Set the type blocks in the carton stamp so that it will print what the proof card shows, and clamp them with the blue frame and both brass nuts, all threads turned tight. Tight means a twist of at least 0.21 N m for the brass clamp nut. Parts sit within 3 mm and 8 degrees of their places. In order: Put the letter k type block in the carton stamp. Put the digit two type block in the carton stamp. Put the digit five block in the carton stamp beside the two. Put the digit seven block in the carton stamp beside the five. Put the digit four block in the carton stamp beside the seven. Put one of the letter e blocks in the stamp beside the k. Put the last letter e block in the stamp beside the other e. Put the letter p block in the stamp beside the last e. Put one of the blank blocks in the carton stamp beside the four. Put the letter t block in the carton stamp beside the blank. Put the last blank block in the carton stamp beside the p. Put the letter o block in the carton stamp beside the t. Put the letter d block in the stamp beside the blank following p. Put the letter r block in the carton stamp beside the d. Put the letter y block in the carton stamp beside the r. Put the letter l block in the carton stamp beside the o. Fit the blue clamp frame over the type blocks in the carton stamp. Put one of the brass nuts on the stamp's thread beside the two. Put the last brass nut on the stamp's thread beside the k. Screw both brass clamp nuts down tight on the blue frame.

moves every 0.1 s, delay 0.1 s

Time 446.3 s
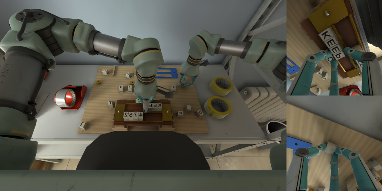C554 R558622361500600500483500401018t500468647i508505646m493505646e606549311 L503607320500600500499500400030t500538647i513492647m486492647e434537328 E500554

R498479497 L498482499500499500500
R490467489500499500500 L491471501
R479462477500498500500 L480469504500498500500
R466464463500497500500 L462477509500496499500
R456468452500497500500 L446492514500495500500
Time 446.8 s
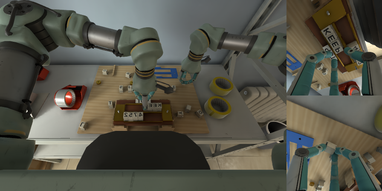C554 R555614358500600500484500401018t500468647i508505646m493505646e607544310 L500600320500600500500500400030t500538647i513492647m486492647e431532326 E500554

R450473446499496499500 L435506517500493500500
R448475444499496500500 L432514519500493500500
R449476443499495500500 L432517518500492500500
R449476443500495500500 L435520518500493500500
R449476442500495500500 L443524515500494501500
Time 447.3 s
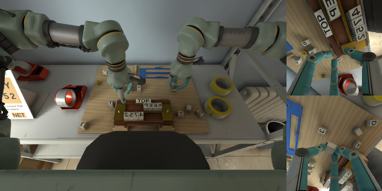C554 R536603337500600500489500401018t500468647i508505646m493505646e602538313 L476601328501600500509500400030t500538647i513492647m486492647e407533319 E500554

R449477442500495500500 L454529512500495501500
R449477443499495500500 L470529507
R450479444499495500500 L483526504
R454488447 L493516501501499500500
R460500453499497501500 L498508500
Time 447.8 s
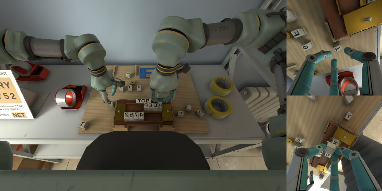C554 R515593314500600501496501400018t500468647i508505646m493505646e584533322 L459612333500600499516499401030t500538647i513492647m486492647e393539312 E500554

R472512466
R483519479
R494516490
R499509496
L502498499
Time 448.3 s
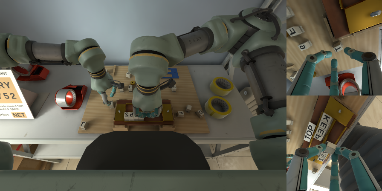C554 R503597301500600500499500400018t500468647i508505646m493505646e568537326 L458615334501600500517500401030t500538647i513492647m486492647e393541312 E500554

hold
hold
hold
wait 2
R503500499 L503499499
hold
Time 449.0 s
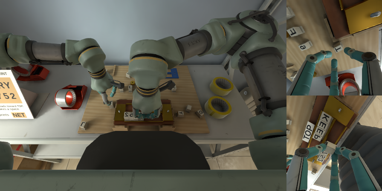C554 R502598301500600500499500400018t500468647i508505646m493505646e568538326 L458615334500600500517500401030t500538647i513492647m486492647e393541312 E500554

R503500499
L502498499
L501498499
hold
hold
Lt500502500i498501500m502501500
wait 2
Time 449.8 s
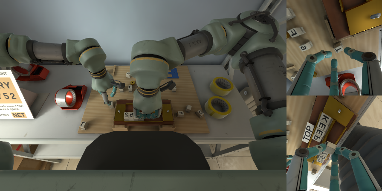C554 R503598301500600500499500400018t500468647i508505646m493505646e568538326 L458615334500600500517500401030t500539647i513492647m487493647e393541312 E500554

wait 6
R500505500502502499500 L501506499
R500512500503504499500 L501514499
R499517500 L501520499
R499518499 L501521499
R500514499 L501514498
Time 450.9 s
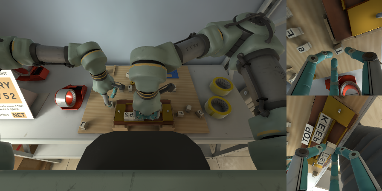C554 R503602302501600502496502400018t500468647i508505646m493505646e567540327 L459618334500600500517500401028t500540647i511493647m488493647e393543313 E500554

R500511499 L501507498
R501507499
R500504499
hold
L501499499
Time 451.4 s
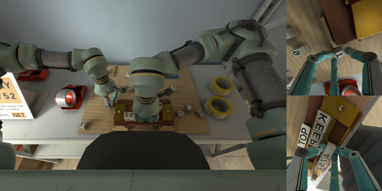C554 R502606302501600502495502400018t500468647i508505646m493505646e566543327 L459622334500600500517500401028t500540647i511493647m488493647e393546313 E500554

hold
hold
Rt500494500i508505500m492504500
Rt500490500
Rt500488499i508504499m492504499
Rt500495500i504502500m492504500
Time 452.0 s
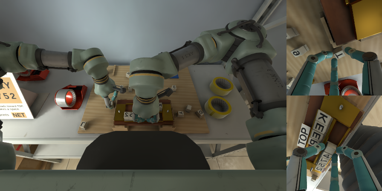C554 R502607302501600502495502400029t500462646i514508646m488508646e566543327 L459622334500600500517500401028t500540647i511493647m488493647e394546313 E500554

Rt500499501i499500500m498501500
Rt500504502i498499501m501500501
Rt500508502
Rt500509501i498499500
Rt500504500m501499500
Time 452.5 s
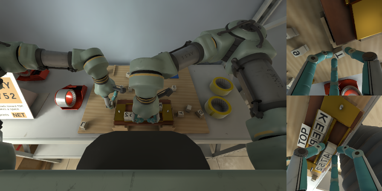C554 R502607302501600502495502400029t500466648i514508646m486510646e566543327 L459622334500600500517500401028t500540647i511493647m488493647e394546313 E500554

R501499498t500497499
Rt500492498
Rt500491497
Rt500496499m500499500
Rt500500501
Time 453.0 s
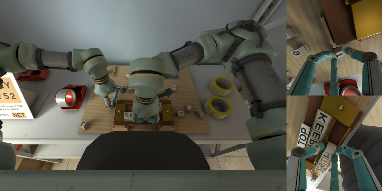C554 R502607302501600502495502400031t500461645i513508646m486509646e566543327 L459622334500600500517500401028t500540647i511493647m488493647e394546313 E500554

Rt500503502
Rt500505502 Lt500492500i497502500m503502500
Rt500505502
Rt500500501
Rt500497499 Lt500496500m502501500
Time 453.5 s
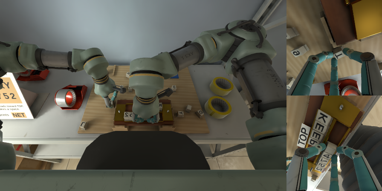C554 R502607302501600502495502400028t500466648i513508646m486508646e566543327 L459622334500600500517500401022t500534647i510494647m490494647e394546313 E500554

Lt500495499i498502499m503502499
Lt500494498i497503498m504503498
Lt500493498i496504498m505504498
Lt500492497i496505497m506504497
Li495506497m506505497
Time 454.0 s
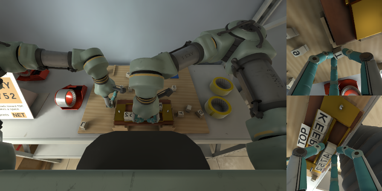C554 R502607302501600502495502400030t500463647i513508646m486508646e566543327 L459622334500600500517500401019t500532647i509494647m491494647e394546313 E500554

Lt500492497m505506497
hold
hold
R501490499
R502481499500499500500
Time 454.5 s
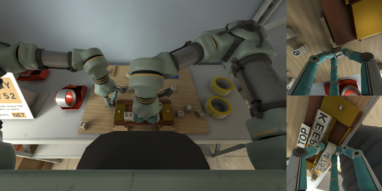C554 R502607302501600502495502400030t500463647i513508646m486508646e566543327 L459622334500600500517500401018t500532646i509495647m492495647e394546313 E500554

R510473503501490500500
R520473507501480501500 L501497499
R531481512501467502500 L501490499
R538491515500458502500 L502480499
R540500516500453502500 L503465498500501500500
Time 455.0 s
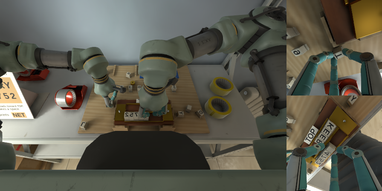C554 R509598305499600503520503402030t500463647i513508646m486508646e574535325 L459621334501600500517500401018t500532646i509495647m492495647e394545313 E500554

R539504515499451502500 L505453497500502500500
R536505514499450503500 L511442494500503500500
R533505513499450502500 L521439489500504500500
R532505514499450502500 L537450481499505501500
R531504513499450502500 L551465474499506501500
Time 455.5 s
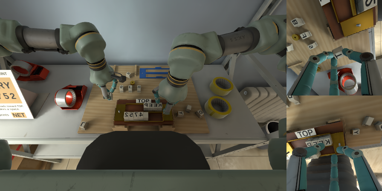C554 R524600311495600499578504438030t500463647i513508646m486508646e595533317 L463601332501600501513500401018t500532646i509495647m492495647e395534312 E500554

R531505513498450502500 L561482469499507500500
R531505513498450502500 L565492468500507500500
R531505514498450501500 L567499467500506500500
R530504513498450501500 L566501467500506500500
R530504513498450500500 L561502468500505499500
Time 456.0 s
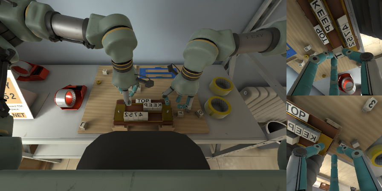C554 R537602317495600492600505505030t500463647i513508646m486508646e606532309 L488595319500600500504500400018t500532646i509495647m492495647e415527322 E500554

R531505513498450500500 L554504471500504499500
R532507514498449499500 L541507478
R533510515498450499500 L528509484
R532516514498453499500 L515507491
R528521513499459499500
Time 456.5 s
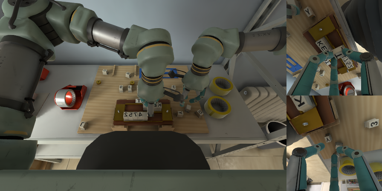C554 R550606323502599488572507569030t500463647i513508646m486508646e611529305 L507598310500600500500500400018t500532646i509495647m492495647e439529327 E500554

R520524509499469499500
R512524505500480499500
R505517501500489499500
hold
R500501499 L499499499500501500500
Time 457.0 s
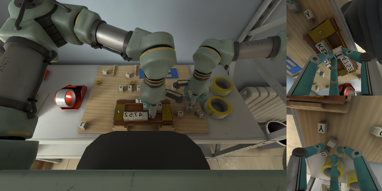C554 R558615326508599488543507590030t500463647i513508646m486508646e612532304 L508598309500600500500500400018t500532646i509495647m492495647e441530327 E500554

hold
hold
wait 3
R497498499 L497499499
hold
hold
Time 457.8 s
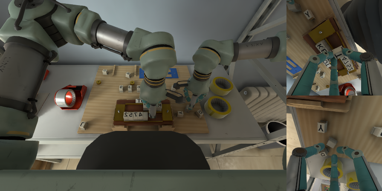C554 R558615326508599488542507590030t500463647i513508646m486508646e612532304 L508598309500600500499500400018t500532646i509495647m492495647e441530327 E500554

hold
hold
R499506499 L499505497502498501500
R499514499 L499511495503497501500
R499520499 L499517495
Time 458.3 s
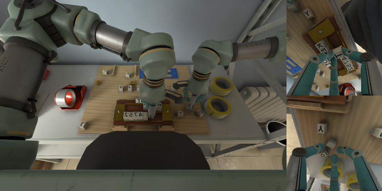C554 R557616326508599489542507590030t500463647i513508646m486508646e612532305 L507599309500600501500501400018t500532646i509495647m492495647e441530327 E500554

R499521499 L498517497
R499514500 L498514499
L498510499
R499501499 L498506499
L498504498
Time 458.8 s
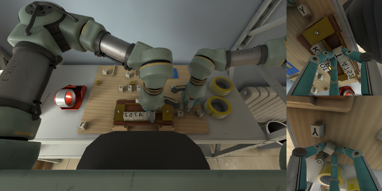C554 R557623326508599488542507590030t500463647i513508646m486508646e611537306 L507606308499600502501502400018t500532646i509495647m492495647e442534328 E500554

hold
hold
hold
Lt500507500i502499499m498499500
Lt500512500i503498499m496498500
Lt500516499i504498499m495497500
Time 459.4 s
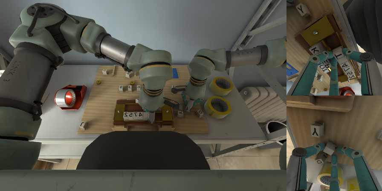C554 R557623326508599488542507590030t500463647i513508646m486508646e611537306 L507607308499600502501502400019t500533646i509495647m492495647e442534328 E500554

Lt500507500m494497501
Lt500497500i500500501m496499501
Lt500492501m501501501
L499499499i498501501m503502500
Li498501500
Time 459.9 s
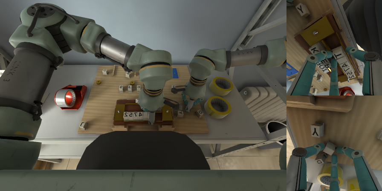C554 R557623326508599488542507590030t500463647i513508646m486508646e611537306 L507607308499600502501502400031t500541646i512493647m487492648e442535328 E500554

Lm503501499
Lt500499500m503501499
Lm504502499
Lm504503498
Lm504503498
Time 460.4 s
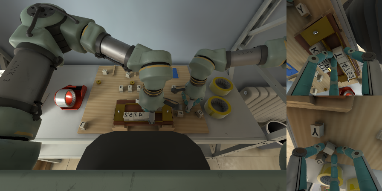C554 R557623326508599488542507590030t500463647i513508646m486508646e611537306 L507607308499600502501502400025t500538647i511494647m491493647e442535328 E500554

Lm503503498
Lm501503499
Lm499502500
Lm498501500
Lm496500501
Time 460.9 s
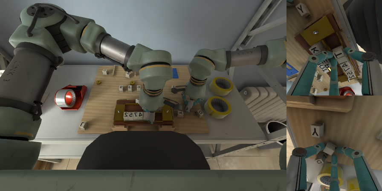C554 R558623326508599488542507590030t500463647i513508646m486508646e611537306 L507607308499600502501502400023t500538647i510494647m492495646e442534328 E500554

Lm496500501
Lm497499501
hold
Lm501499500
Lm503500500
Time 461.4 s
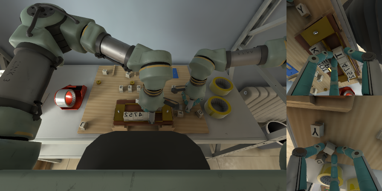C554 R557623326508599488542507590030t500463647i513508646m486508646e611537306 L507607308499600502501502400026t500538647i510494647m489493647e442534328 E500554

Lm505501499
Lm502501500
hold
Lm499501500
Rt500505500i495497500m505497500 Lm498502499
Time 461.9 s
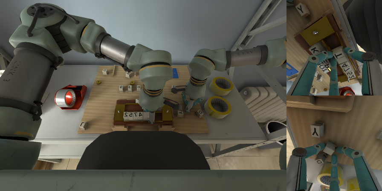C554 R557623326508599488542507590030t500463647i513508646m486508646e611537306 L507607308499600502501502400024t500538647i510494647m491493647e442535328 E500554

hold
Lm498502498
Rt500503500i498498500
Rt500505500i497497500m503498500 Lm499501500
Rt500506499i496496499m504497500 Lm501499502
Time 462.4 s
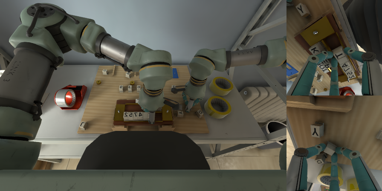C554 R557623326508599488542507590022t500466647i510506647m490506647e611537306 L507607308499600502501502400024t500538647i510494647m490495646e442535328 E500554

Rt500508499i495495499m506496500 Lm502498503
Rt500508498i495495498m506495499 Lm504498502
Rt500509497i495495497m506495498 Lm504499501
Rt500509495i496494495m505495495 Lm502501500
Lm499501499
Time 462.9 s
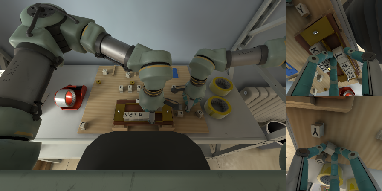C554 R557623326508599489542507590018t500468647i508505648m492505649e611537306 L507607308499600502501502400024t500538647i510494647m492492648e442535328 E500554

hold
hold
hold
L499490499
L498481500500499500500
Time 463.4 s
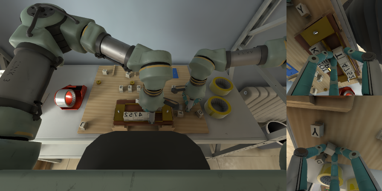C554 R557623326508599488542507590018t500468645i509505646m493505647e611537306 L507607308499600502501502400024t500538647i510494647m492493647e442535328 E500554

L491473509500496500500
R499497499 L481472519500493500500t500501500
R499489499 L468482534500487500500m499501499
R497479499 L457494546500482500500
R493465499500498500500 L451504553500477500500t500501500
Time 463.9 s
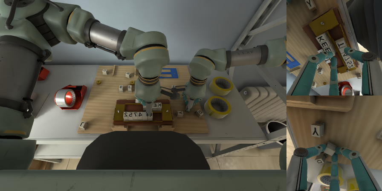C554 R557623326508599488542507590018t500468645i509505646m493505647e611537306 L502598314499600502508502400024t500538647i510494647m491494647e435529327 E500554

R485455498500495500500 L449508555500474500500m499500500
R469453496500492500500 L449510555500471500500t500501500
R452456493500489500500 L449510555500469500500
R438465491500487499500 L449510555500467499500
R430472491500486499500 L449510555500467499500
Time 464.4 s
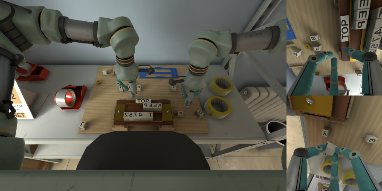C554 R549606326509599490535507593018t500468645i509505646m493505647e606527307 L482601337499600501544502410025t500539647i510494647m490494647e415532323 E500554

R427477491500485500500 L449511555500467499500
R426478491500485500500 L449510556501467500500
R427479490500485501500 L450510555501468500500
R428481490500486501500 L450510555501469500500
R433489491500488501500 L451509555501471500500
